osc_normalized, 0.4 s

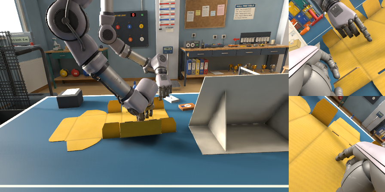R 86 -63 13, 0 1 -100, 14 99 1, 72, tips 15 -13 122, 26 104 125, 5 43 74, -11 40 66, -27 38 59. L 230 81 58, -1 -7 -100, 14 99 -7, 8, tips 15 -28 109, 22 -59 110, 5 -43 74, -11 -40 66, -27 -38 59. Base. Camera -50 -731 401, 21 91 -35, 97 -24 -4

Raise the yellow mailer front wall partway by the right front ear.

[0.000, 0.000, 0.000, 0.000, 0.000, 0.000, -0.18, 0.000, -0.009, -0.003, 0.000, 0.000, 0.000, 0.000, 0.000, 0.000, 0.000, 0.000, 0.000, 0.000, 0.000, 0.000, 0.000, 0.000, 0.000, 0.000, 0.000, 0.000, 1.00, 0.003, -0.039, 0.001, 0.002, 0.040, 0.001, 0.000, 0.000, 0.000, 0.000, 0.000, 0.000, 0.000, 0.000, 0.000, 0.000, 0.000, 0.000]
